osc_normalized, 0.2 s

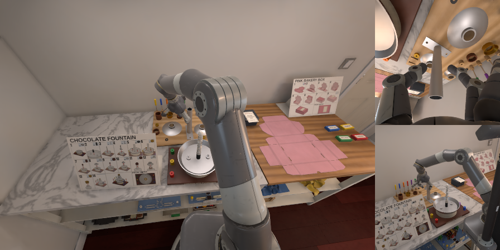R 675 215 184, 22 -26 -94, 77 64 0, 50, tips 0 -38 176, 30 125 157, 0 35 178, -30 125 157. Base. Camera 21 160 782, 70 3 -71, 4 -100 0

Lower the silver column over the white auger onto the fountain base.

[0.019, -0.019, -0.018, -0.003, -0.002, -0.007, 0.35, 0.000, 0.000, 0.000, 0.000, 0.000, 0.000, 0.000, 0.000, 0.000, 0.000, 0.000, 0.000, 0.000, 0.000, 0.000]
